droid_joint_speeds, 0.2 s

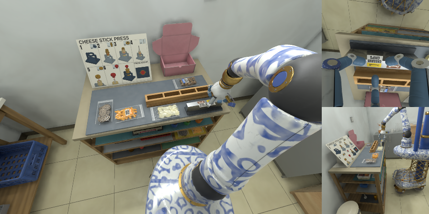R joints 44 12 28 117 -2 45 -95, 451 -116 889, 14 4 -99, 18 98 6, 49, tips 0 -32 133, 28 16 133, -28 16 133. Torso joints 424. Base. Camera 12 154 1438, 58 2 -82, 4 -100 0

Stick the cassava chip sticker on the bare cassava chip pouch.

[-0.05, 0.09, -0.03, 0.03, -0.07, -0.12, 0.10, 0.66, 0.000, 0.000, 0.000, 0.000, 0.000, 0.000, 0.000, 0.000, 0.000, 0.000, 0.000, 0.000, 0.00]
